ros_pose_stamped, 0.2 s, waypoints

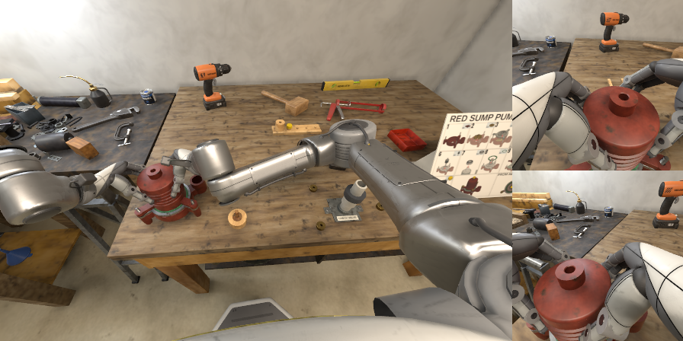R 515 198 134, -10 59 -80, 98 17 1, 82, tips 10 -3 134, 23 98 136, 6 92 135, -11 90 131. L 501 255 132, 10 -60 -80, -99 -17 0, 83, tips 10 1 135, 22 -103 137, 5 -95 135, -11 -100 131. Base. Camera 132 -8 580, 65 -9 -76, -14 -99 0
right_pose: {position: {x: 0.5149, y: 0.1980, z: 0.1339}, orientation: {x: -0.608, y: -0.727, z: -0.207, w: 0.241}}
right_gripper: {position: 0.0817}
right_thumb: {thumb_x: 0.0099, thumb_y: -0.0028, thumb_z: 0.1335}
right_index: {index_x: 0.0231, index_y: 0.0984, index_z: 0.1360}
right_middle: {middle_x: 0.0058, middle_y: 0.0918, middle_z: 0.1350}
right_ring: {ring_x: -0.0115, ring_y: 0.0901, ring_z: 0.1310}
left_pose: {position: {x: 0.5013, y: 0.2554, z: 0.1324}, orientation: {x: 0.724, y: -0.612, z: 0.245, w: 0.205}}
left_gripper: {position: 0.0833}
left_thumb: {thumb_x: 0.0101, thumb_y: 0.0005, thumb_z: 0.1351}
left_index: {index_x: 0.0224, index_y: -0.1026, index_z: 0.1374}
left_middle: {middle_x: 0.0048, middle_y: -0.0953, middle_z: 0.1350}
left_ring: {ring_x: -0.0114, ring_y: -0.0997, ring_z: 0.1311}
base: {forward: 0.0000, left: 0.0000, turn_left: 0.000}

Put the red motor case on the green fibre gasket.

right_pose: {position: {x: 0.5113, y: 0.2051, z: 0.1341}, orientation: {x: -0.606, y: -0.726, z: -0.213, w: 0.246}}
right_gripper: {position: 0.0668}
right_thumb: {thumb_x: 0.0104, thumb_y: 0.0287, thumb_z: 0.1320}
right_index: {index_x: 0.0231, index_y: 0.0784, index_z: 0.1350}
right_middle: {middle_x: 0.0058, middle_y: 0.0793, middle_z: 0.1330}
right_ring: {ring_x: -0.0115, ring_y: 0.0899, ring_z: 0.1310}
left_pose: {position: {x: 0.5036, y: 0.2478, z: 0.1325}, orientation: {x: 0.723, y: -0.610, z: 0.251, w: 0.206}}
left_gripper: {position: 0.0685}
left_thumb: {thumb_x: 0.0116, thumb_y: -0.0365, thumb_z: 0.1316}
left_index: {index_x: 0.0225, index_y: -0.0841, index_z: 0.1384}
left_middle: {middle_x: 0.0053, middle_y: -0.0858, middle_z: 0.1335}
left_ring: {ring_x: -0.0114, ring_y: -0.0995, ring_z: 0.1311}
base: {forward: 0.0001, left: 0.0001, turn_left: 0.000}
